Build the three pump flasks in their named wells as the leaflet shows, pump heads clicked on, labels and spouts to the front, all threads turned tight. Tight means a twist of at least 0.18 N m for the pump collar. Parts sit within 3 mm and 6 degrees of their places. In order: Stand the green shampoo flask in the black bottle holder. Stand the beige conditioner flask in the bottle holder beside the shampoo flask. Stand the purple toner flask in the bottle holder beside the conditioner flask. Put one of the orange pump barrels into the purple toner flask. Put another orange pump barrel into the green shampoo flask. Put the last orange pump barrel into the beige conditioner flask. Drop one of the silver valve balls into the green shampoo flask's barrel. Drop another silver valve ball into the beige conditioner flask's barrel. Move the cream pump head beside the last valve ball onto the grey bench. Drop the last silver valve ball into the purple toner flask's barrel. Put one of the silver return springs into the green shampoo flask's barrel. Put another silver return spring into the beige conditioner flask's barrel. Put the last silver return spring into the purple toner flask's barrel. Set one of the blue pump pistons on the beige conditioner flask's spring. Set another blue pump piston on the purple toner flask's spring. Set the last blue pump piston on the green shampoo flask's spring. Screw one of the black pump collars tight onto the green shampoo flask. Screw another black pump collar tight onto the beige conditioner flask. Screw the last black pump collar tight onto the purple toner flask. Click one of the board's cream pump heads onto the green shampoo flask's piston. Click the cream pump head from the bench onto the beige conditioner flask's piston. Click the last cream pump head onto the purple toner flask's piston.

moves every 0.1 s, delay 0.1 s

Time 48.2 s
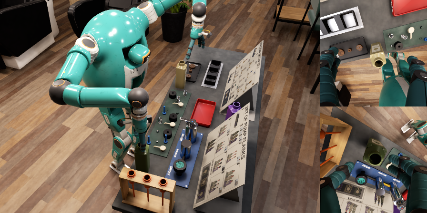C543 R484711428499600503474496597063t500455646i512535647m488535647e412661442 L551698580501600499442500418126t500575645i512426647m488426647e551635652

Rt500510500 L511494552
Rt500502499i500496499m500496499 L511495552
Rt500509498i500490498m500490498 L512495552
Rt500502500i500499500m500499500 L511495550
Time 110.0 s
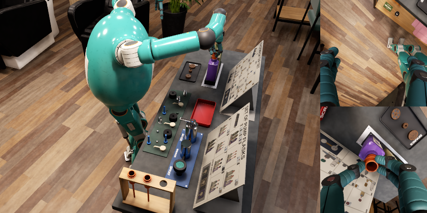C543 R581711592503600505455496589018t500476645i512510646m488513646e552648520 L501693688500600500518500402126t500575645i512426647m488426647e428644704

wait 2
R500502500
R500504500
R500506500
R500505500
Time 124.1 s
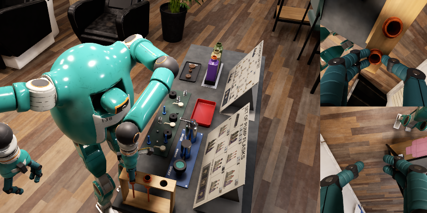C543 R398692366500600500550500587036t500473645i512526647m488526647e330641396 L477714392499600505517505402019t500522644i512486646m488486646e509643455

hold
hold
L500489499
L500477499
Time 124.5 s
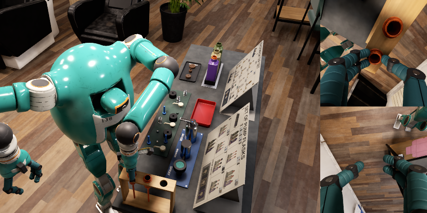C543 R398692366500600500550500587036t500473645i512526647m488526647e330641396 L477714392499600505517506402019t500522644i512486646m488486646e509643455

L501464499
L501456500
L500450499
L500448499
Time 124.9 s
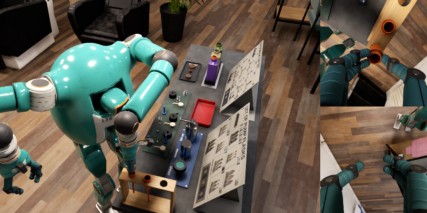C543 R398692366500600500550500587036t500473645i512526647m488526647e330641396 L477697391499600505517505402019t500522644i512486646m488486647e506634457

L500448500501501500500
L501449500501502500500
L503454502500503500500
L506460505500503500500
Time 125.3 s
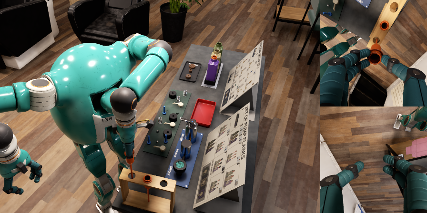C543 R398692366500600500550500587036t500473645i512526647m488526647e330641396 L477676391498600506516506401019t500522644i512486646m488486647e502628458

L514471511500503500500
L522481518500503500500
L530491525500503500500
L536498531500504500500
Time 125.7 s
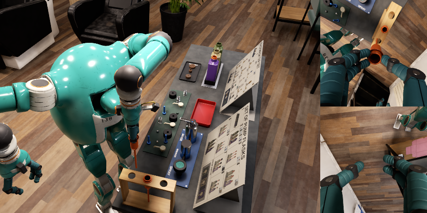C543 R398692366500600500550500587036t500473645i512526647m488526647e330641396 L485662398499600505510506401019t500522644i512486646m488486647e508620466

L539501533500504500500
L540502534501504500500e537496535
L540502534501504500500
L540502534501504500500
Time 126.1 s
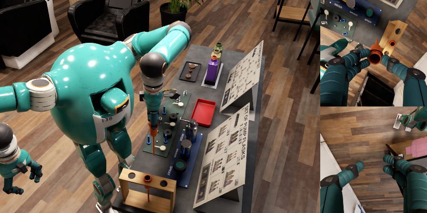C543 R398692366500600500550500587036t500473645i512526647m488526647e330641396 L500663411499600505505505400019t500522644i512486646m488486647e522619478

L540502534500504500500
L540502534500504500500i500510496m500511495
L540501534501504500500
L539501534501504500500
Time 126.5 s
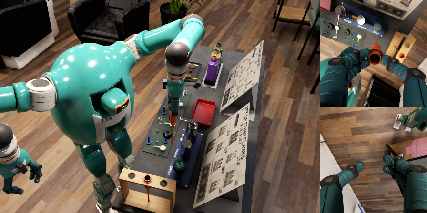C543 R398692366500600500550500587036t500473645i512526647m488526647e330641396 L518664426500600505499505400019t500522644i512486646m488486647e535620494

L539502534500504500500e516505537
L540502534500504500500e513504536
L540502534501504500500
L540503534501504500500
